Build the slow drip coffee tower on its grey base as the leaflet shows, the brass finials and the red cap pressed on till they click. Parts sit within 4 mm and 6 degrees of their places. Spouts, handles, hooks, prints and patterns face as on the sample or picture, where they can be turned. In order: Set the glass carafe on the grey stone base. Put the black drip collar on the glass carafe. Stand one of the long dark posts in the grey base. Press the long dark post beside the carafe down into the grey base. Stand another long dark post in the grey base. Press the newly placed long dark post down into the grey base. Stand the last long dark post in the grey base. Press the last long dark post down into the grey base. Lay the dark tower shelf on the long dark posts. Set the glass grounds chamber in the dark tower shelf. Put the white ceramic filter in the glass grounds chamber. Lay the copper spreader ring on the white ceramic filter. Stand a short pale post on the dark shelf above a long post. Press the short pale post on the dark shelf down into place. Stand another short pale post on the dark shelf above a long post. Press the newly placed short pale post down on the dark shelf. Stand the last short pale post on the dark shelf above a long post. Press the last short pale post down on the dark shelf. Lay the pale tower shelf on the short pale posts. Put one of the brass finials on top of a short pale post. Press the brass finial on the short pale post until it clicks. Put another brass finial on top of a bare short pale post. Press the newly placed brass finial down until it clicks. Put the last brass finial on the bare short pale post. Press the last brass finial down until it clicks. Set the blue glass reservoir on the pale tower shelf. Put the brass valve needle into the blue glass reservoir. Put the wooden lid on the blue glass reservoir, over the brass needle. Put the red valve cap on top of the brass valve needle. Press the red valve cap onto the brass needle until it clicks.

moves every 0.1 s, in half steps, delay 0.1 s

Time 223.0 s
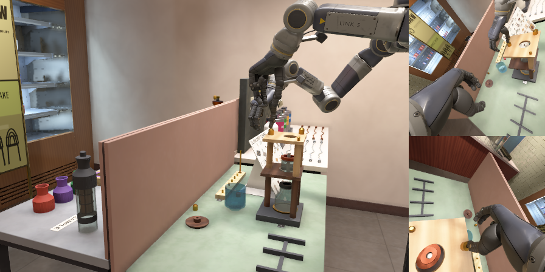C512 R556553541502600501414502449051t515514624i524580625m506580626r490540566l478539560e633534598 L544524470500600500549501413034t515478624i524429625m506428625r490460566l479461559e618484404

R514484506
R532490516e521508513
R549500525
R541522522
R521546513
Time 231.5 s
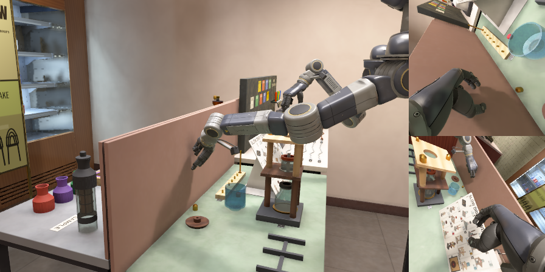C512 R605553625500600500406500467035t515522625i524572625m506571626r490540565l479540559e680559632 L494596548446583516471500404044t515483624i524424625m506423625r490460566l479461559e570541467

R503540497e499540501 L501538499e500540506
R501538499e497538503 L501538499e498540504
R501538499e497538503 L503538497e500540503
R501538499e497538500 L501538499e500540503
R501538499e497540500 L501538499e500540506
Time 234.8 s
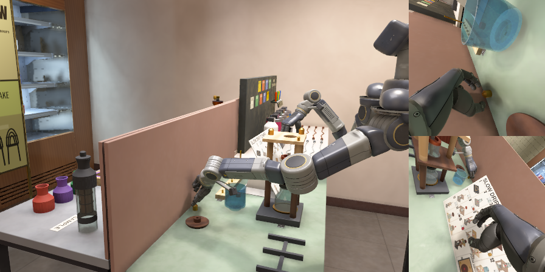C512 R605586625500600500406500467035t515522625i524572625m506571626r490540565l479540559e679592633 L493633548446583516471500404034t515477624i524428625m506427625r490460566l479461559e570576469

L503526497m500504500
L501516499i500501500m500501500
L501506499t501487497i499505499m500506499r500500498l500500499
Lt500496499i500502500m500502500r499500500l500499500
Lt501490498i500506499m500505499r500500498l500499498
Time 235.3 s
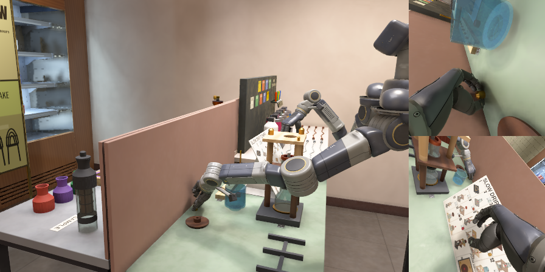C512 R605586625500600500406500467035t515522625i524572625m506571626r490540565l479540559e679592633 L493637548446583517471500404019t516468623i523434625m506433624r490460565l479461559e571578470

Lt499507502i501497501m500499501r500500501l500500501
Lt499502502i500502501m500503501
Lt499506501i500498501m500503501
Lt500502500m500505500
L501502499t500496499i500502499m500501499
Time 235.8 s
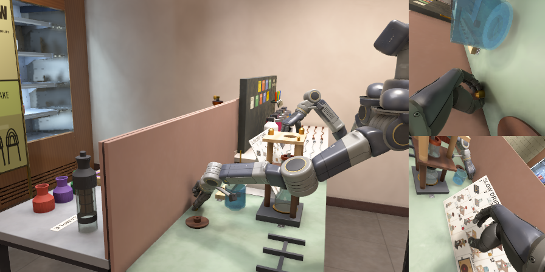C512 R605586625500600500406500467035t515522625i524572625m506571626r490540565l479540559e679592633 L494637548446583517471500404021t515473624i523435625m506437625r490460566l479461560e571578470

Lt501489498i500505499m500502499r500500498l500500499
Lt501485497i500507499m500504498r500500497l501500497
Lt501486496i499506498m500505498
Li499507498m500506497r500500497l501499497
Lm499507498r500500497l501500497
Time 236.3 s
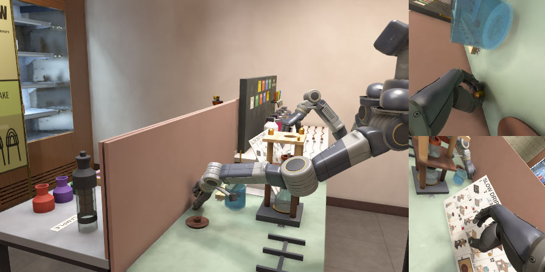C512 R605586625500600500406500467035t515522625i524572625m506571626r490540565l479540559e679592633 L494637548446583517471500404013t515466624i523438625m507437625r490460563l479461557e571578470

hold
Lr500500497l500500498
hold
Lr500499497l500500498
hold
R501490499e497490500 L501490499l500499498e500488503
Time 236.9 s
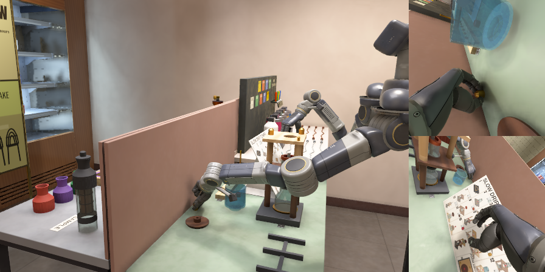C512 R605586625500600500406500467035t515522625i524572625m506571626r490540565l479540559e679592633 L494637548446583517471500404013t515466624i523438625m506438625r491459558l479461553e571578470

R501474499e497474500 L501474499r499499499e500472503
R503458497e497460503 L501456499t501491498i499506499m500505498r499499499e499460501
R503450497e494452506 L503448497t500493498i500504499m500504498l500499499e499458499
R503452497e494454506 L503448497r500499499e499458501
R501460499e497460500 L501458499e498460504
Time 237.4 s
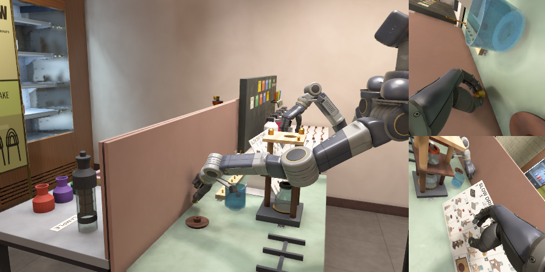C512 R605574625500600500406500467035t515522625i524572625m506571626r490540565l479540559e679581634 L494625548446583516471500404014t515467624i524438625m506438625r490458556l478459551e570568469

R501462499e497460500 L501462499i499504499m500503499r500498499e500462506
R501466499e500464497 L501466499e501464507
R501480499e502474493 L503478500e501472510
hold
hold
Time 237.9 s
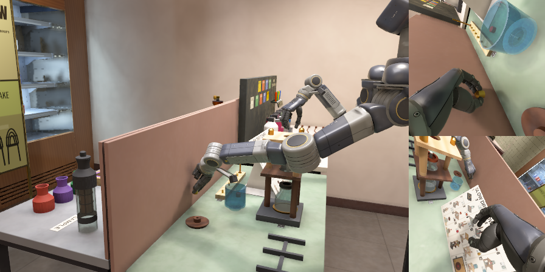C512 R605569625500600500406500467035t515522625i524572625m506571626r490540565l479540559e679574633 L494620548446583516471500404014t515467624i523438625m506438625r490457556l478459551e571560470

hold
hold
L503496497
L509486495
L516474493
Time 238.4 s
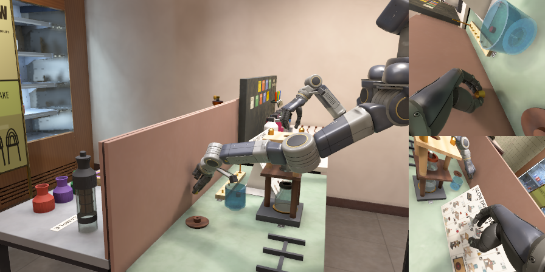C512 R605569625500600500406500467035t515522625i524572625m506571626r490540565l479540559e679574633 L494619548446583516471500404014t515467624i523438625m506438625r490457556l478459551e571560469

L527456491
L537440490
L546426487e500468442
L551416484t501491497i499505498m500504498e500458439
L556414483t501490497m500505498e501454443
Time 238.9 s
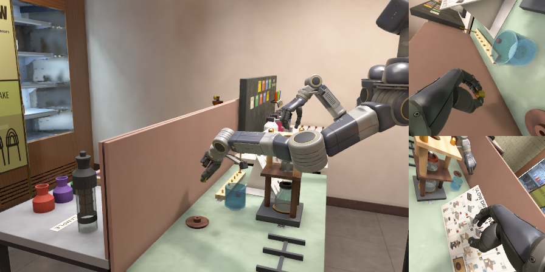C512 R605569625500600500406500467035t515522625i524572625m506571626r490540565l479540559e679574633 L504602545446582516471500404014t515467624i523438625m506438625r490457556l478459551e571553453

L557412484t502489497i499506498
L555410486t502488496
L554412484i499507498
L554412484m500506497e508450462
L556410483t501488497m500506498e506444469
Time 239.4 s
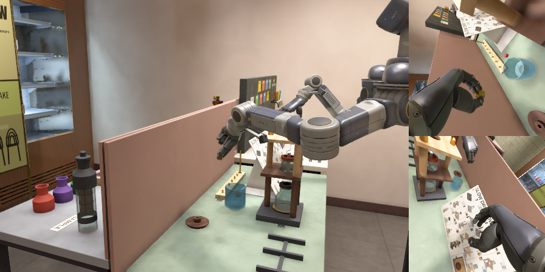C512 R605569625500600500406500467035t515522625i524572625m506571626r490540565l479540559e679574633 L520577541446582516471500404013t515467624i523438625m506438625r490457556l478459551e573540440

L557412484e508446473
L557414484e512452472
L564420483e515454472
L571428479
L583440476
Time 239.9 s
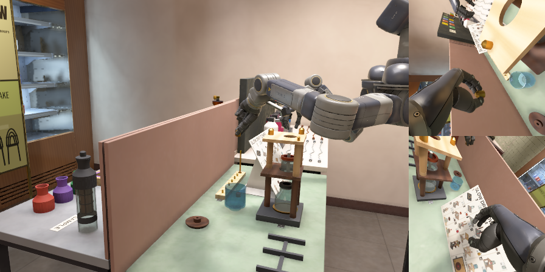C512 R605569625500600500406500467035t515522625i524572625m506571626r490540565l479540559e679575633 L537555536446583516471500404013t515467624i523438625m506438625r490457556l478459551e577526431

L588452474e529468467
L594468471e535474461
L598480473e536480463
L600490474e536486465
L598498473e538490467
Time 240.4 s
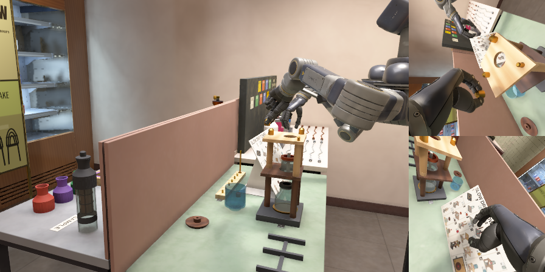C512 R605569625500600500406500467035t515522625i524572625m506571626r490540565l479540559e679574633 L563547529446582516471500404013t515467624i523438625m506438625r490457556l478459551e587520421

L591500474e535496470
L580502476e530498477
L558512483e524498482
L540522490
L523526495t500490497i499506499m500504498
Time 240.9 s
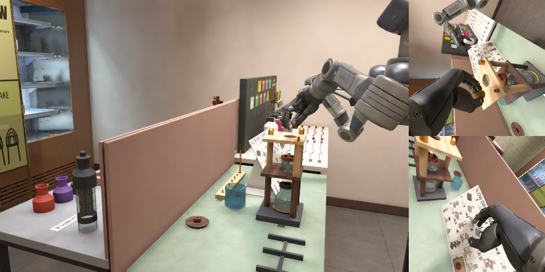C512 R605569625500600500406500467035t515522625i524572625m506571626r490540565l479540559e679574633 L582550523446582516471500404013t515467624i523438625m506438625r490457556l478459551e596519415

L509520497t500492498i500504499m500503499
L501510499
L501502499
Lt500493498
hold
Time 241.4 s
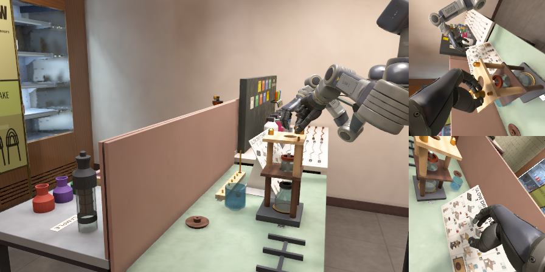C512 R605569625500600500406500467035t515522625i524572625m506571626r490540565l479540559e679574633 L583553523446583516471500404014t515467624i524438625m506438625r490457556l478459551e596521414

Li499504499
Lt501493498
hold
hold
L503500497500500497500
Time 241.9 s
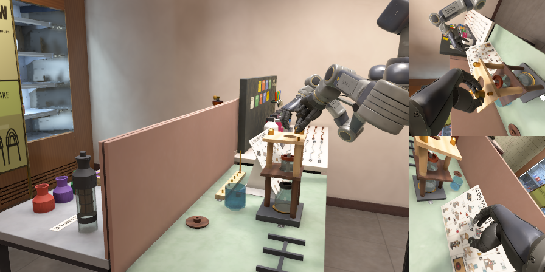C512 R605569625500600500406500467035t515522625i524572625m506571626r490540565l479540559e679574633 L583553523446583516471500404014t515467624i524438625m506438625r490457556l478459551e596521414

L503500494502500493500
L503506492500500492500
L503510492500500492500
L503510494
L503510497
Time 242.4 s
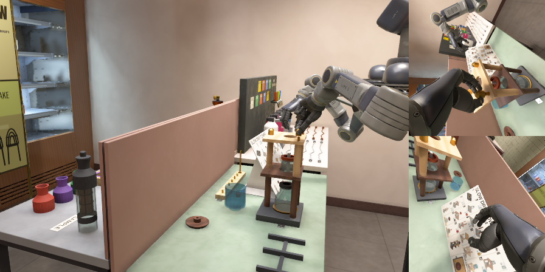C512 R605569625500600500406500467035t515522625i524572625m506571626r490540565l479540559e679574633 L584555522452586517471502404014t515467624i524438625m506438625r490457556l478459551e598524413

L503512500
L503512500
L501510499
L501510499
hold
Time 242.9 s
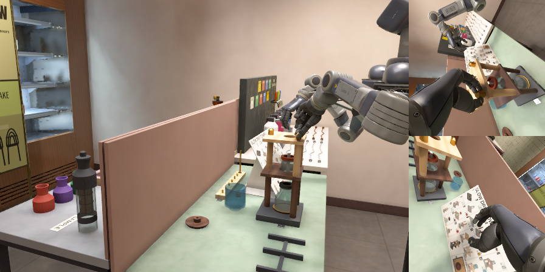C512 R605569625500600500406500467035t515522625i524572625m506571626r490540565l479540559e679574633 L584558522452586517471502404014t515467624i524438625m506438625r490457556l478459551e598526413

hold
Lt501494498i499503499m500502499
Lt500498500i500501500m500501500
Lt500501500i500499500m500499500
Lt500502500i500498500m500498500
Lt500503500i500496500m500496500
Lt500504500i500495500m500495500
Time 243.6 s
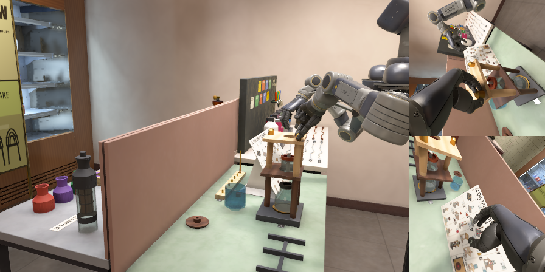C512 R605569625500600500406500467035t515522625i524572625m506571626r490540565l479540559e679574633 L584558522452586517471502404018t515470624i523436625m506436625r490457556l478459551e598526413

Lt500512500i500488500m500488500r500502504l500500503
Lt500515500i500486500m500486500r500501503l500501503
L501498499r500502507l501502506
Lr500501504l500501503
Lr500500504
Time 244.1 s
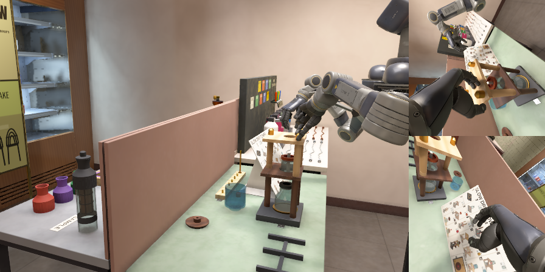C512 R605569625500600500406500467035t515522625i524572625m506571626r490540565l479540559e679574633 L584558522452586517471502404049t514485624i523421625m506420625r490459562l478460556e598526413

Lr500500502l500500502
L501496499r500500502
L501478499r500500502e498482504
L501458501r500500502l501500502e494468506
L504446510r500501501
L507444519499500499500r500501501
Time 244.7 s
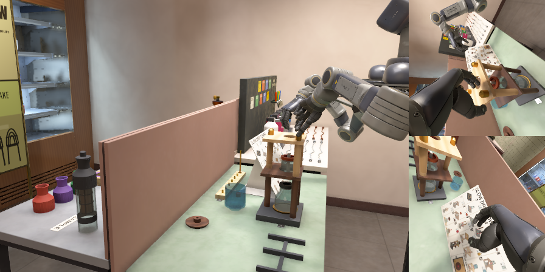C512 R605569625500600500406500467035t515522625i524572625m506571626r490540565l479540559e679574633 L584550523452586517471502404051t514486624i523421625m506420625r490459566l479461559e596520414

L504462521495500486500
L502484517491500473500
L500496514489500469500e457498539
L501498513488500467500e451516541
L501498513489500466500e458514540
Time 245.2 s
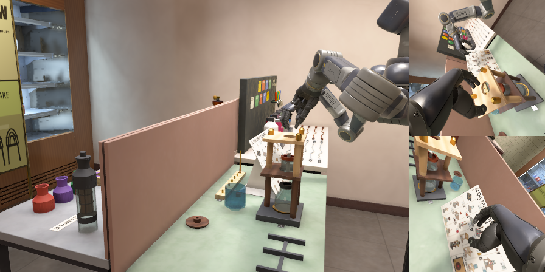C512 R605569625500600500406500467035t515522625i524572625m506571626r490540565l479540559e679574633 L585545527470595510471501404051t514486624i523421625m506420625r490460566l479460559e584517424

L500498514489502469500e468498536
L500500514489502469500
L500504511491500470500
L501528510493500481500
L503548506
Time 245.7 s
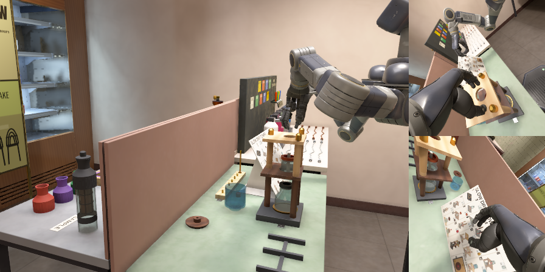C512 R605569625500600500406500467035t515522625i524572625m506571626r490540565l479540559e679574633 L585547531499600501471500404051t514486624i523421625m506420625r490460566l479460559e577519433

L503542500e502514496
L503528497e503510494
L503522497e501508499
L501528499e502516493
L497530497t501499501
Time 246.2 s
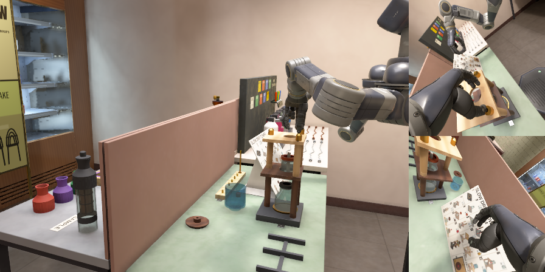C512 R605568625499600500406499467035t515522625i524572625m506571626r490540565l479540559e679574633 L586554532500600499471499404052t514488624i523421625m506420625r490460566l479460559e577520433

L496526496
L497510494t501497501
L499494493t501496501
L499486490
L499484484
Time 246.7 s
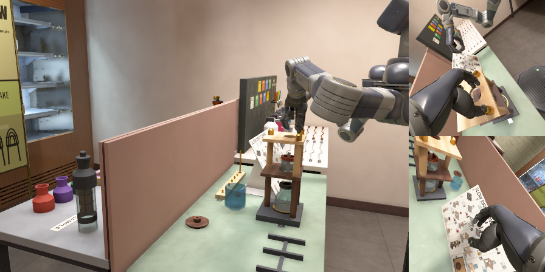C512 R604569625500600500406500467035t515522625i524572625m506571626r490540565l479540559e679574633 L585553531500600498471498404050t515486625i523421625m506420625r490460566l479460559e577520433

L497492465t500501500
L490506449e534518457
L490528460e528526465
L496546482e513530485
L500534494
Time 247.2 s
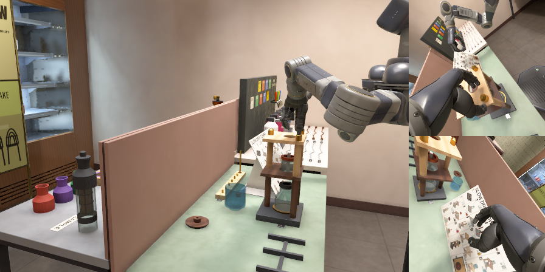C512 R605568625500600500406500467035t515522625i524572625m506571626r490540565l479540559e679574633 L583556522500600500471500404050t515486625i523421625m506420625r490460566l479460559e583526425

hold
hold
hold
L501500499t500496500i500504500m500504500
Lt500488500i500512500m500512500
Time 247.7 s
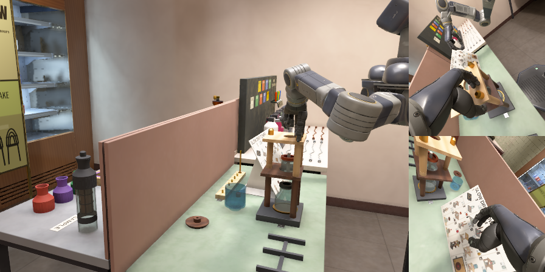C512 R605569625500600500406500467035t515522625i524572625m506571626r490540565l479540559e679574633 L583559522500600500471500404049t515486625i523421625m506421625r490460566l479460559e583527424

Li500512500m500512500
Lt500488500i500512500m500512500
Lt500499499i500501500m500501500
Lt500498499i500501500m500501500r500500499l500500499
Lt500496500i500504500m500505500r499500500l500501500
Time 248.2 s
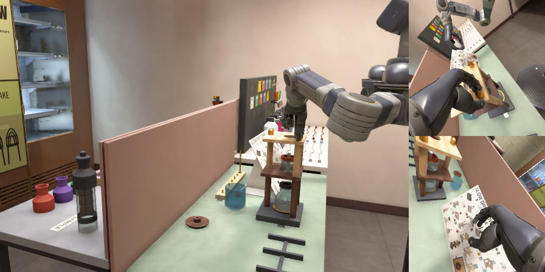C512 R605569625500600500406500467035t515522625i524572625m506571626r490540565l479540559e679574633 L583559522500600500471500404026t515474624i524433626m506432625r490460566l479460559e583527424

Lt500496500m500505500r500500501
Lt500496500m500505500r500500501
Lm500501499r501500500
Lr500500498l500499499
Lt500498500i500501500m500501500l500499498
Lr500500498
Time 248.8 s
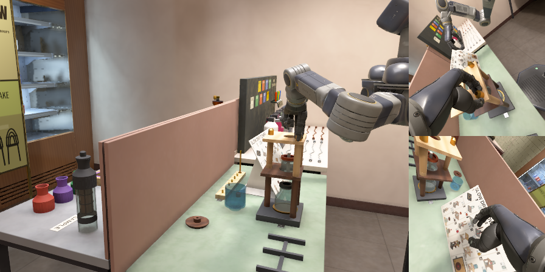C512 R605569625500600500406500467035t515522625i524572625m506571626r490540565l479540559e679574633 L583559522500600500471500404016t516470625i524438626m506439625r490460565l478460558e583527424

L503496500
L503494500t500497499i500502499m500501500
L501492499
L501492499
Li500502500
Lr500499499
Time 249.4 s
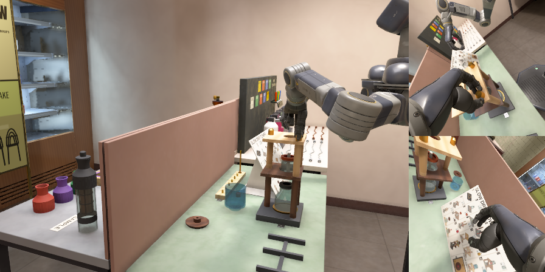C512 R605569625500600500406500467035t515522625i524572625m506571626r490540565l479540559e679574633 L583558522500600500470500404015t516470624i524439625m506439625r490460564l478460558e583527425

L503496500
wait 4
L501496499t500498500i500501500
L501492499t501500500i500499500
L501480499t500502500i500498500m500498500
L501468499t500503500i500497500m500497500
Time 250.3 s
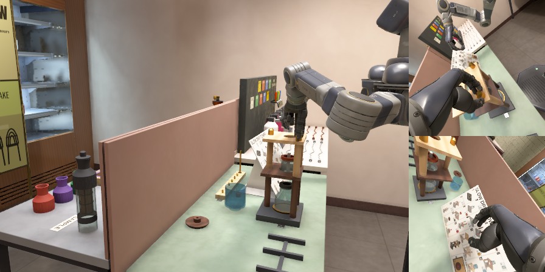C512 R605569625500600500406500467035t515522625i524572625m506571626r490540565l479540559e679574633 L583556522500600500471500404016t516470625i524438626m506439625r490459563l478460558e583526425

L497454500t500506500i500493500m500493500
L487446501t500513500i500486500m500486500r500500502l500500501e490468515
L456456506t500520500i500480500m500479500e484474521
L425474511500502500500t499524500i500476500m500475500e475486532
L406488512t500523500i499474499m500474500r500501501l501500501e469498540
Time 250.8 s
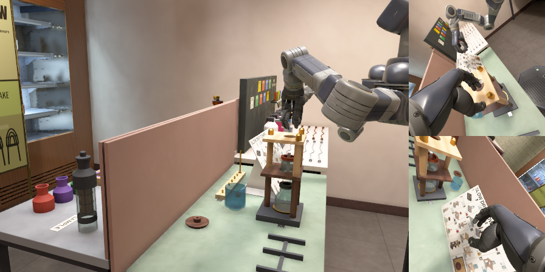C512 R605569625500600500406500467035t515522625i524572625m506571626r490540565l479540559e679574633 L576545523500600500470500404051t516487625i524420626m506421626r490459565l478460558e579520430

L402498513500502500500t500522498i499481499m500477500e468502545
L402506516t500514498e469502546
L405512516500502503500i500494498e468500553
L412528521500504503500i500497499e469508554
L422546528i500497499e470520556
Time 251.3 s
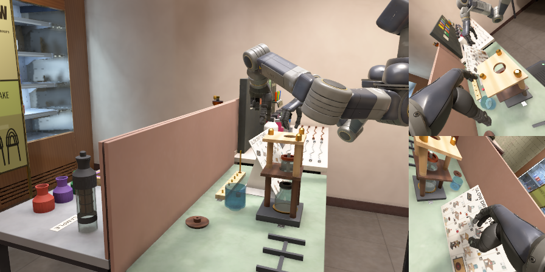C512 R605569625500600500406500467035t515522625i524572625m506571626r490540565l479540559e679574633 L548546528500600500468500405096t515512623i523396625m506394626r490460566l479460559e571521443

L441566531500502500500e478530546
L460582533500504500500e481536541
L478590532
L491594531500502503500
L495594532e495548527
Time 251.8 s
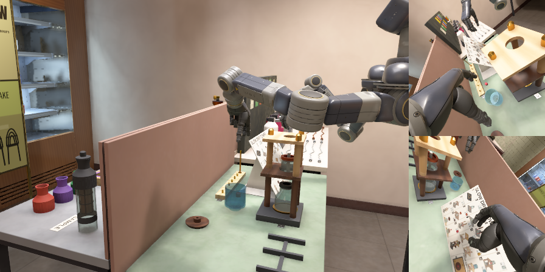C512 R605569625500600500406500467035t515522625i524572625m506571626r490540565l479540559e679574633 L535568537501600500465500406096t515512623i523394624m506394626r490460566l479460559e566532454

L495594532501502501500e497542528
L498594532501504501500e498544532
L498594532e499546537
L496590531500502500500e502544540
L498582527e503538538
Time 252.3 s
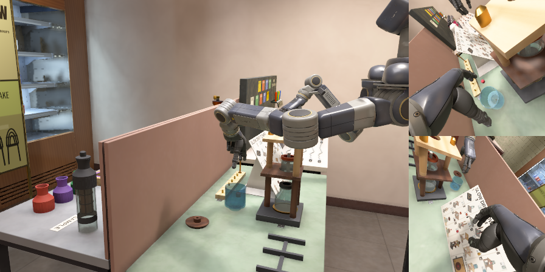C512 R605569625500600500406500467035t515522625i524572625m506571626r490540565l479540559e679574633 L533597548501600500462500407096t515512623i523394624m506394626r490460566l479460559e566544463

L498570521501502501500
L497556514
L501540507
L501524501
L501510499
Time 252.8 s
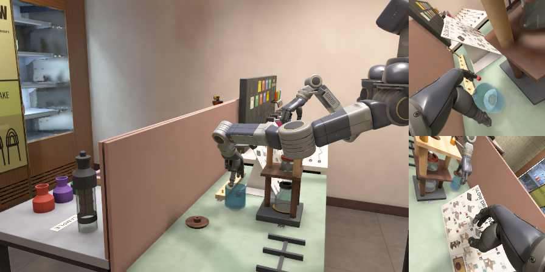C512 R605569625500600500406500467035t515522625i524572625m506571626r490540565l479540559e679574633 L533611552500600500461500408096t515512623i523394624m506394626r490460566l479460559e567552469

hold
hold
hold
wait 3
L501514499t500495501i500506501m500505499
L500528500
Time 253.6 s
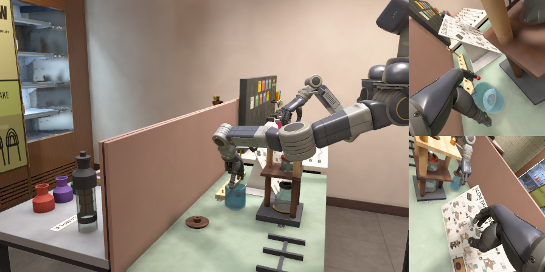C512 R605569625500600500406500467035t515522625i524572625m506571626r490540565l479540559e679574633 L533613552500600500462500408096t515511623i523395624m506395625r490460566l479460559e567552470

L500532500m500505500
L501526499t500498500
hold
L503502497
hold
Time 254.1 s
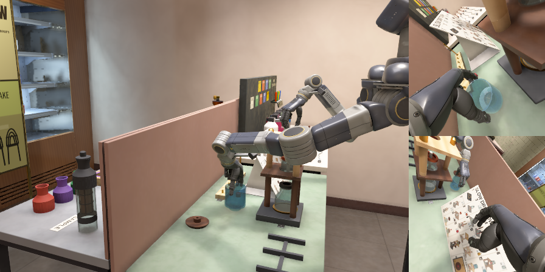C512 R605569625500600500406500467035t515522625i524572625m506571626r490540565l479540559e679574633 L533619552500600500461500408091t515507624i523400625m506400625r490460566l479460559e568555471

L501500499
hold
Lt500494501i500506501m500504500
Lt500493501m500505500
Lt500494500i500506500
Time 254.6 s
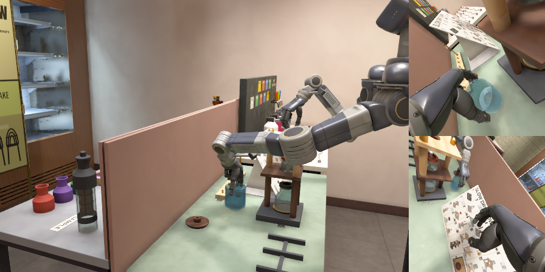C512 R605569625500600500406500467035t515522625i524572625m506571626r490540565l479540559e679574633 L533619552500600500462500408083t515502625i523404626m506403625r490460566l479460559e568555471

Lt500496500i500503500m500505500
Lt499500500i500499500m500501500
Lt500488501i500505501m500506500r500500499l500500499
Lt501474500i499512501m500511499r500500497l500500497
Lt502465498i499517501m500516499
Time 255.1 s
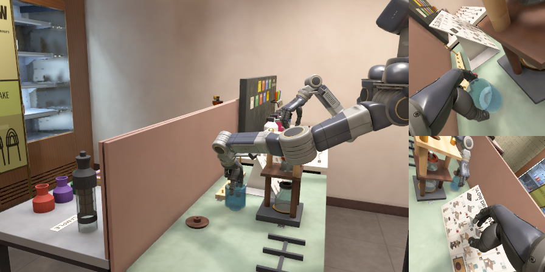C512 R605569625500600500406500467035t515522625i524572625m506571626r490540565l479540559e679574633 L533619552500600500462500408077t515499625i524406626m506406625r490460564l479460557e568555471

L501496499r500500497
L501486499t502467497i499518500m500517498r500500497l501500498e494488500
L501472499t502468497i499517500l501499498
L503460497t501469497r500500497l500499498
L504448499t501470498i499515501m500515499r500500497l500500498
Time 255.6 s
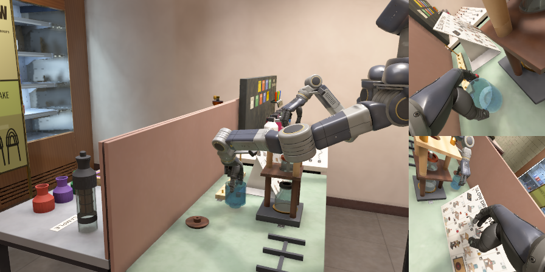C512 R605569625500600500406500467035t515522625i524572625m506571626r490540565l479540559e679574633 L533614552500600500462500408076t515498625i524407626m506407625r491460560l479460555e567552470

L506432497t501472499i499514501m500513499l500500498
L510416496500498500500t501476499i499512500m500512499r499499498l500499498e489462486
L514406495t501477500m500511500l500499498e489454483
L516402493500498500500t501478500i499511501e490452484
L517400495500498500500t501479500m500510500r500499499l500499499e493450484
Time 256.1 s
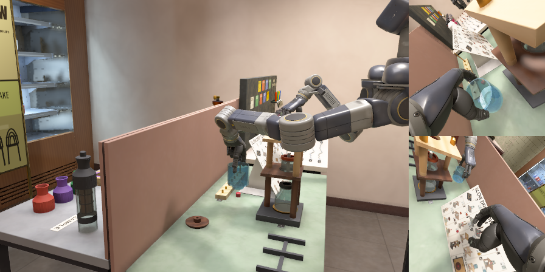C512 R605569625500600500406500467035t515522625i524572625m506571626r490540565l479540559e679574633 L535591551500600500463500407077t515499625i524406625m506407625r490459557l479459552e565541464

L517398495t501480500i499510501e495450489
L517398495500498497500t501477500i499511501m500511499r500499499e496448493
L517398495500496497500t501475499i499513501m500512499r500498499
L517398495500496500500
L517400495t501474499e501452499
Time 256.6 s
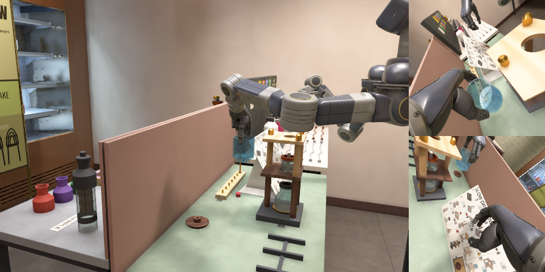C512 R605569625500600500406500467035t515522625i524572625m506571626r490540565l479540559e679574633 L540563550500600500465500406077t516499625i524406626m506407625r490457556l478458551e564527461

L517400495500498500500t501475499e501444504
L519400493e504444504
L527402491500498500500
L540410490500496500500
L564436483e512468475
